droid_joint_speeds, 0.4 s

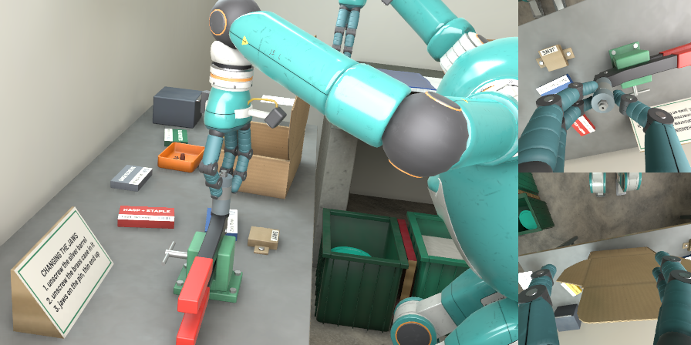R joints 153 63 -75 113 129 -99 -2, 364 -76 280, 0 0 -100, 0 100 0, 126, tips 0 -75 146, 12 74 147, -12 74 147. L joints 78 97 -28 103 101 -104 -70, 474 410 139, 0 0 -100, 21 98 0, 17, tips 0 17 145, 12 -17 147, -12 -17 147. Torso joints 319. Base. Camera 261 1222 480, 18 -92 -35, -97 -23 10

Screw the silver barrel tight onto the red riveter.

[0.00, 0.00, 0.00, 0.00, 0.00, 0.00, 0.00, 0.00, 0.000, 0.000, 0.000, 0.000, 0.000, 0.000, 0.000, 0.000, 0.000, -0.08, -0.06, 0.13, -0.01, -0.04, -0.05, -2.09, 0.98, 0.000, -0.005, -0.003, 0.000, 0.003, -0.003, 0.000, 0.003, -0.003, 0.000, 0.000, 0.000, 0.000]
